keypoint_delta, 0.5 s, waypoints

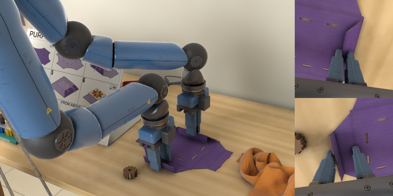R -13 695 945, 4 100 6, 61 -7 79, 36. L 85 683 1070, -3 100 -5, 61 6 79, 11. Base. Camera 710, -3 47 88, 100 7 0

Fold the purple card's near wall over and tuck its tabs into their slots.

R509503508502499504497500496 L498507500496501493501500500 B500500500
